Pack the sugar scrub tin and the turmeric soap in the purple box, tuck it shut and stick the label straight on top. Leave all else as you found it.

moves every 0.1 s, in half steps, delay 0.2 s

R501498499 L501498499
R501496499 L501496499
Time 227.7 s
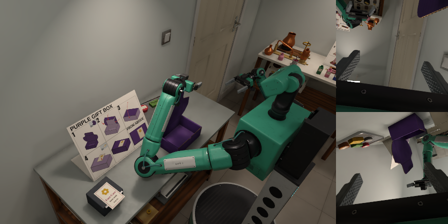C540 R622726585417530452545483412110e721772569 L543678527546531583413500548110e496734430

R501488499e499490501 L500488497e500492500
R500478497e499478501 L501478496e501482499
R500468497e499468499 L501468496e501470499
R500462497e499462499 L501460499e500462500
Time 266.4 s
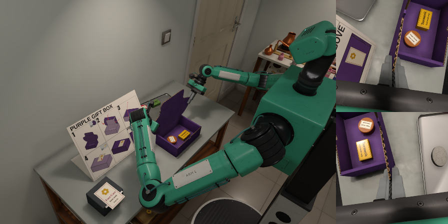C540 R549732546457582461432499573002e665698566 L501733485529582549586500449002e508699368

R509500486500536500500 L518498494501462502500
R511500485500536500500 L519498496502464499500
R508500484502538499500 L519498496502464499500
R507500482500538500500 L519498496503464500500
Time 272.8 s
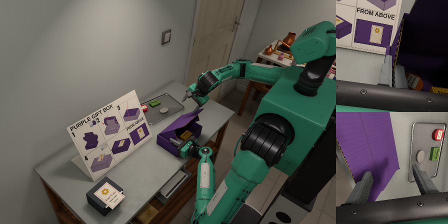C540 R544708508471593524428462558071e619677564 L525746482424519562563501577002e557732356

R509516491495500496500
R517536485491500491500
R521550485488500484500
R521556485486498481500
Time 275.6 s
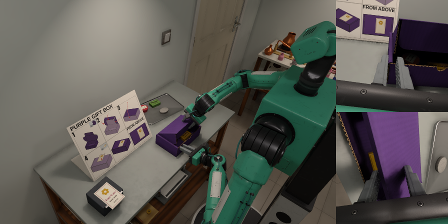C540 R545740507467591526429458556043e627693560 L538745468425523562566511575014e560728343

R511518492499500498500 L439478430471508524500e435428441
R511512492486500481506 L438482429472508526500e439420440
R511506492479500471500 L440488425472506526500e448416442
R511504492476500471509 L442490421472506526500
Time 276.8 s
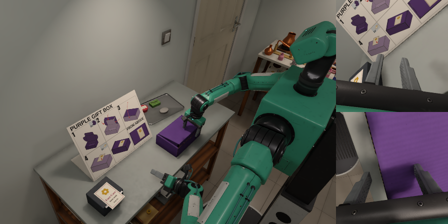C540 R552749501494600504422493562076e627695559 L502740421423522560549581533030e532678311

R506518498 L448512422472504526500
R506510498 L445510424471506524500
R506496498 L443512425472506523500
R506482501496502498500 L446510430474504522500
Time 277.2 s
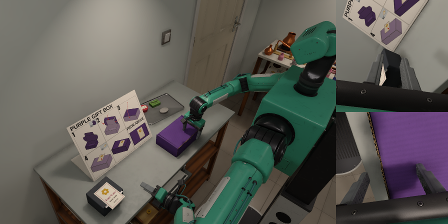C540 R553752501496600503422495562083e628697558 L491742404421520559533594512030e529665308

R501468509494510505503 L459508443479502518500
R499464518491518509460 L474504462485502513500
R494466536488526511460 L490502480491500509500
R489466555486532515460
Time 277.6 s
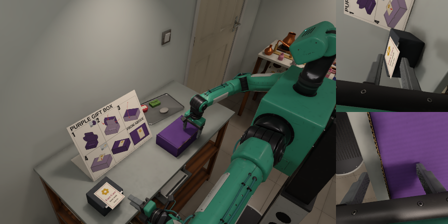C540 R553749501495600501424496565086e629696559 L479745390421519558518598493030e528657307

R486466569486534515460
R485470575486534515468
R484474576486532515500
R484476573486530515500
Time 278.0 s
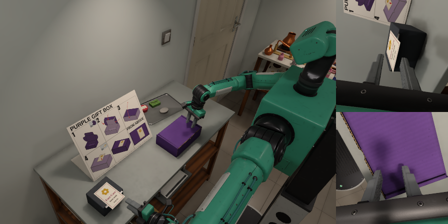C540 R550741514484598493443496582015e641694565 L478745387420518557515598489030e528657307

R488480561489524513500
R492486543493518508500
R497494522496510505500
L502498499
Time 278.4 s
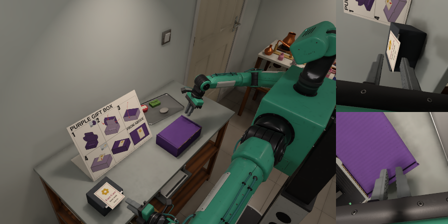C540 R547737528473596489461500592014e649693568 L478745387420518557515598489030e528657307

hold
hold
R503498500
hold
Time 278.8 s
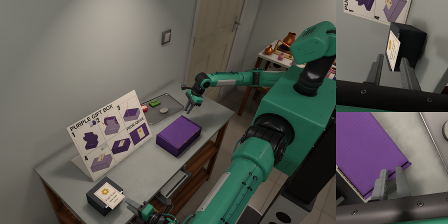C540 R546736530471595489463500593014e650693568 L478745387420518557515598489030e528657307

L503496500
hold
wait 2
L490508503500502500500
L475518503
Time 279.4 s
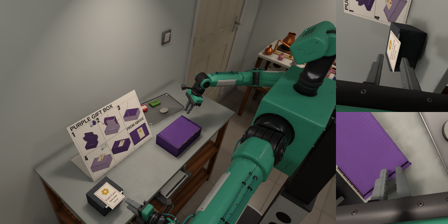C540 R546736530471595489463500593014e650693568 L478745387420518557515598489030e528656307

L464520509
L463518517
L469510518
L476504518
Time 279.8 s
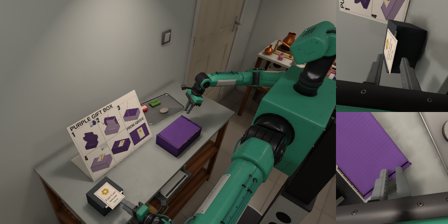C540 R546736530471595489463500593014e650693568 L472749388421518558515598489030e528660308

L482502516
L485502513
L493500508
hold
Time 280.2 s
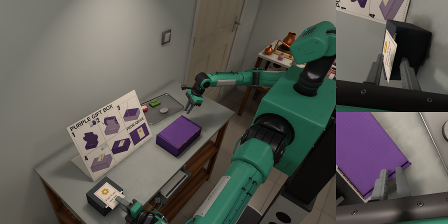C540 R546736530471595489463500593014e650693568 L466751392421518558515598489030e528665309

hold
L503496500500500500470
hold
hold
L502500499
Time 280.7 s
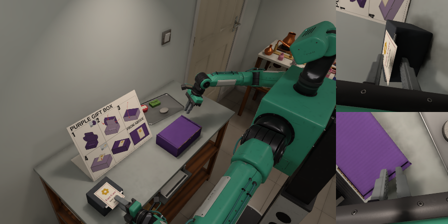C540 R546736530471595489463500593014e650693568 L466751393421518558515598489011e528666309

L502506499
L504492499495500494500
L504472499493500490500
L506448498493502488500
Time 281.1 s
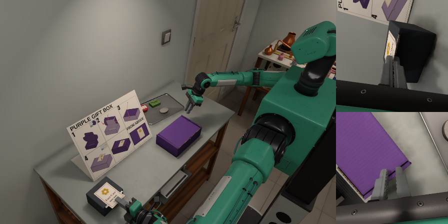C540 R546736530471595489463500593014e650693568 L465750393420517558514599490000e528665309

L508438497493502488500
L509436499492500489500
L506446501493500490500
L503468500495500494500
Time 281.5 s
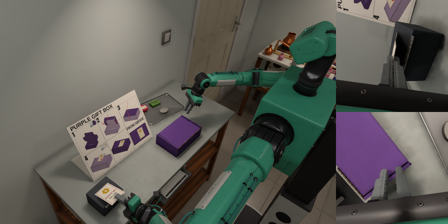C540 R546736530471595489463500593014e650693568 L466741392422526558521597485000e526652308

hold
hold
L503496500
L505496504
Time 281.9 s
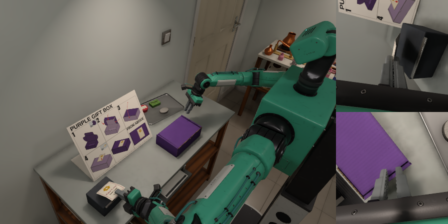C540 R546736530471595489463500593014e650693568 L466734392424532556526595481000e524642309

L517492520
L532490541501502502500
L546490563
L558490579
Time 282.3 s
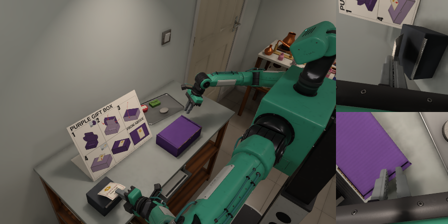C540 R546736530471595489463500593014e650693568 L467734394424532556526595481000e524643309

L564490587500502500500
L568492589
L568492589501502502500e506592515
L568492589501502502500e504598526
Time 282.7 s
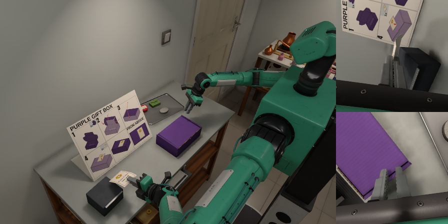C540 R546736530471595489463500593014e650693568 L480732412424532557525595481000e526659309

L566492590
L566494590
L567496588501502502500
L567496588
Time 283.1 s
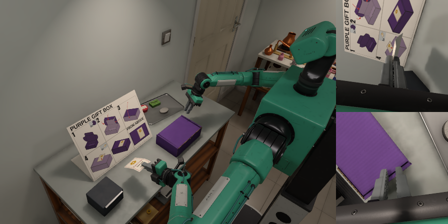C540 R546736530471595489463500593014e650693568 L492732429425531558525595481000e527675314

L567496588
L565496589500502500500e516598580
L565498589e519592587
L565498589e524588594
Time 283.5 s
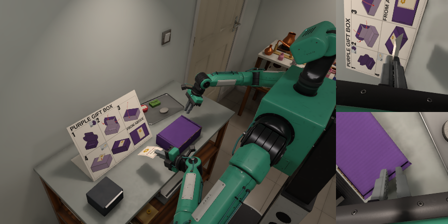C540 R546736530471595489463500593014e650693568 L506731448425531558524595481000e531699326

L567500588e529582598
L567502588500502500500
L565502589
L565502589502502499500
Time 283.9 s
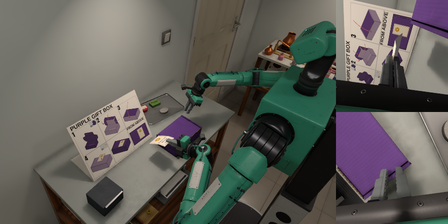C540 R546736530471595489463500593014e650693568 L520732467425531559524595480000e536718346

L567504588e539548600
L565508586e539538600
L562512581
R499500496 L556516573
